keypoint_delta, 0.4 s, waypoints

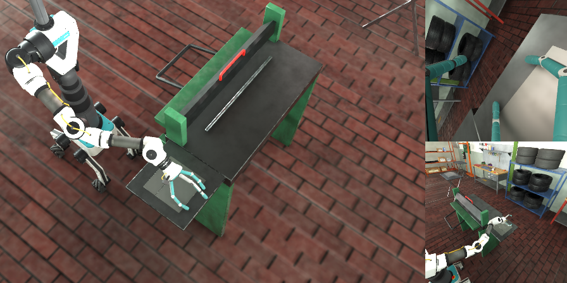R 5 1807 726, 69 53 -50, -43 85 31, 126, tips 0 -70 199, 60 35 200, -60 34 200. Base. Camera 2746, 3 87 49, 100 -4 0

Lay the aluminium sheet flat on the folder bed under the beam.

R500502500502496499498503502t500499500i501501500m500501500 B500500500
